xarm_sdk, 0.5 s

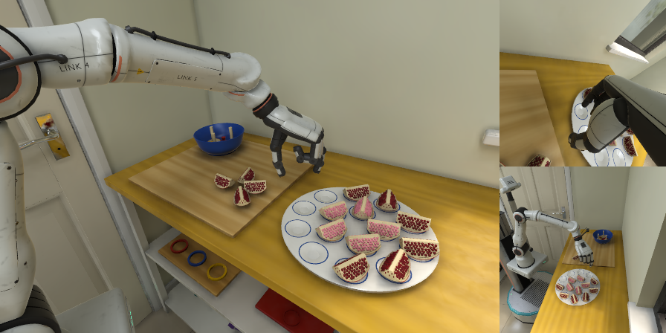R 688 115 93, 1 0 -100, 87 -50 1, 48, tips 21 19 177, 21 114 178, 9 62 105, -14 56 94, -30 56 85. Base. Camera 282 -365 452, 41 77 -48, 86 -51 -9
arm.set_servo_cartesian([688.4, 114.8, 93.1, 179.4, -0.1, 60.3])
arm.set_gripper_position(298)
arm.move_thumb(21.2, 18.9, 176.6)
arm.move_index(21.3, 114.0, 178.0)
arm.move_middle(9.1, 62.2, 105.3)
arm.move_ring(-13.7, 56.5, 93.9)
arm.move_little(-30.0, 55.6, 84.7)
base.move(0.0, 0.0, 0.0)

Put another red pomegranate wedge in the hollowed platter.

arm.set_servo_cartesian([607.4, 189.0, 92.1, 180.2, 0.2, 56.9])
arm.set_gripper_position(297)
arm.move_index(21.4, 113.6, 178.0)
arm.move_middle(9.1, 62.2, 105.4)
arm.move_ring(-13.8, 56.4, 93.4)
arm.move_little(-30.1, 55.9, 84.2)
base.move(0.2, 0.1, 0.0)
